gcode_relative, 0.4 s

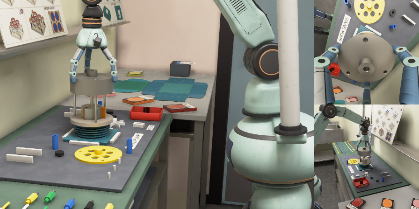R 507 141 210, 0 0 -100, 100 -1 0, 128, tips 0 -73 148, 62 36 147, -61 36 147. Base. Camera 67 1431 465, 17 -95 -24, -98 -18 3

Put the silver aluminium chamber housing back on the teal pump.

G91 G1 X-0.1 Y0.8 Z-50.4 A0.0 B0.0 C0.0 S112.6
